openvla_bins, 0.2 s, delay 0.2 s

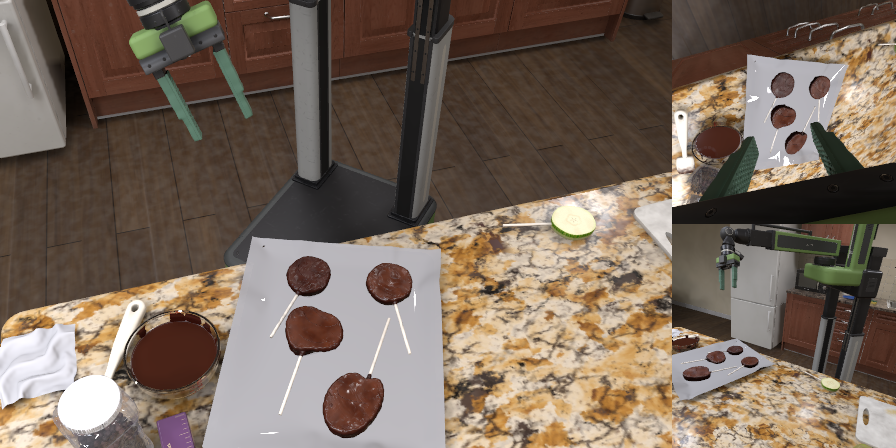R -158 -143 913, 37 80 46, 91 -41 -2, 64. Camera 867, 0 -69 -73

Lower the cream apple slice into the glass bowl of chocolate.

165 127 123 119 114 109 111
